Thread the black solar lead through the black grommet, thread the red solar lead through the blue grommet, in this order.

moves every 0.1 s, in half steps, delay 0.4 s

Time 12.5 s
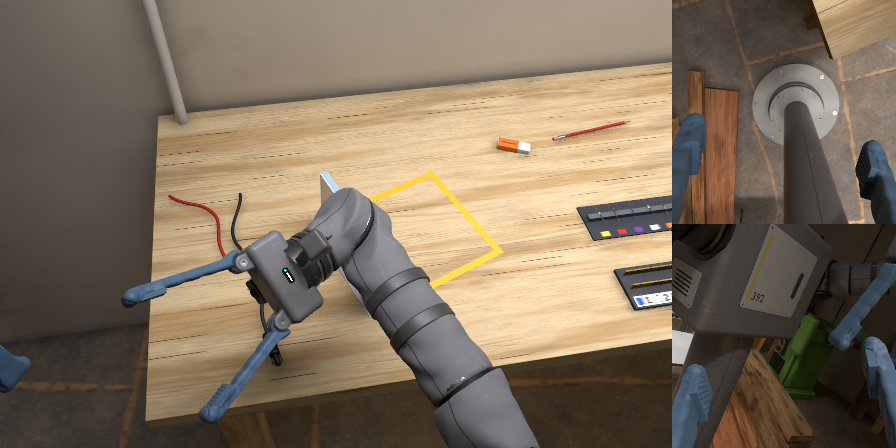C553 R457632306429498430443443559124e542637278 L409627308500600500592500460124e326565310

R519558555566482465500e491446534
R524548561562482467500e493448529
R530538565558482468500e493448525
R534530568556482469500e492450523
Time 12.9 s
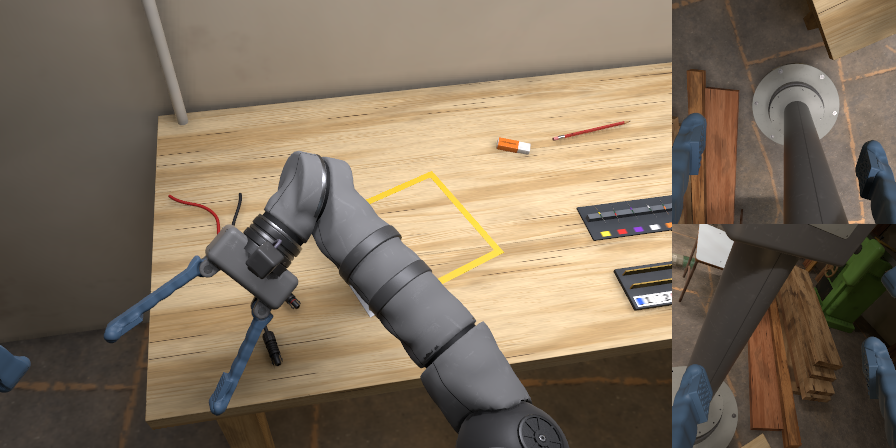C553 R454646309440542432426440529124e540629285 L409627308500600500592500460124e326565310

R536520569553482471500e493452520
R536510569549482472500e494454516
R535504567545484472500e493456514
R535498566541486474500e494458511
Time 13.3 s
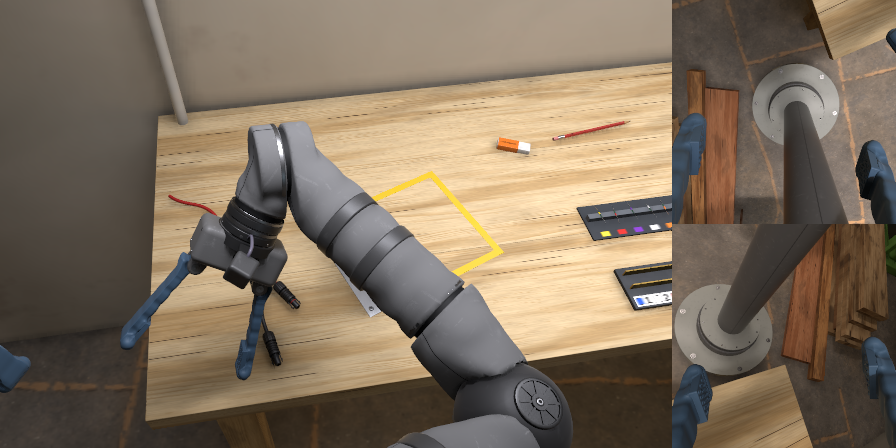C553 R457655318457573447414449500124e539621290 L409627308500600500592500460124e326565310

R533492562537486475500
R532488558534486479500
R529486553531488480500
R526484545527490482500
